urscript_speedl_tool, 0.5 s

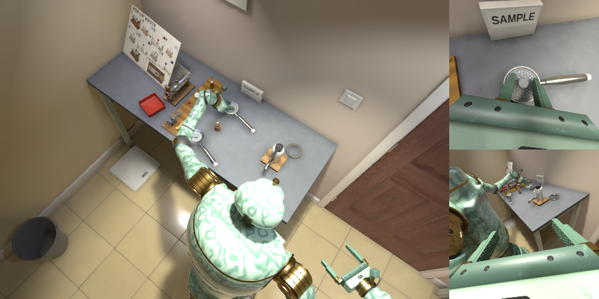R 457 1171 160, -46 36 81, 88 7 47, 110. L 77 1402 1000, 64 72 28, 39 0 -92, 34. Base. Camera 1456, 3 89 46, 100 -3 0

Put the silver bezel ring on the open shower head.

speedl(in_tool([0.000, 0.000, 0.000, 0.00, 0.00, 0.00]), a=5) # right
rq_move(0) # right
speedl(in_tool([0.072, 0.030, 0.005, -0.03, -0.13, -0.12]), a=5) # left
rq_move(175) # left
set_base([0.000, 0.000, 0.000])
